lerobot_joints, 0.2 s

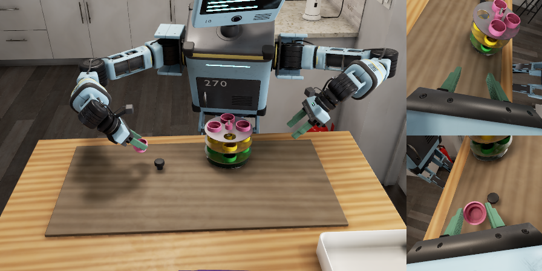R joints 117 51 -87 76 -49 98 -95, 511 -274 104, -38 55 -74, 83 56 -2, 49. L joints 140 75 -105 117 -53 61 -45, 446 246 155, 11 -66 -74, -99 -17 1, 58. Torso joints 392. Base. Camera 1614 88 920, -82 -10 -57, -12 99 -1
{"right_j1.pos": 116.7, "right_j2.pos": 50.9, "right_j3.pos": -86.9, "right_j4.pos": 76.1, "right_j5.pos": -49.4, "right_j6.pos": 97.9, "right_j7.pos": -94.6, "right_grip.pos": 45, "left_j1.pos": 140.4, "left_j2.pos": 74.9, "left_j3.pos": -105.4, "left_j4.pos": 117.4, "left_j5.pos": -53.5, "left_j6.pos": 61.2, "left_j7.pos": -44.8, "left_grip.pos": 53, "t1.pos": 392.2, "forward.pos": 0.0, "left.pos": 0.0, "turn_left.pos": 0.0}

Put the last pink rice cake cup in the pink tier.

{"right_j1.pos": 117.9, "right_j2.pos": 44.7, "right_j3.pos": -86.2, "right_j4.pos": 75.8, "right_j5.pos": -48.6, "right_j6.pos": 98.5, "right_j7.pos": -92.5, "right_grip.pos": 41, "left_j1.pos": 140.3, "left_j2.pos": 74.9, "left_j3.pos": -105.5, "left_j4.pos": 117.4, "left_j5.pos": -53.5, "left_j6.pos": 61.1, "left_j7.pos": -44.9, "left_grip.pos": 53, "t1.pos": 393.2, "forward.pos": -0.1, "left.pos": -0.2, "turn_left.pos": 0.0}
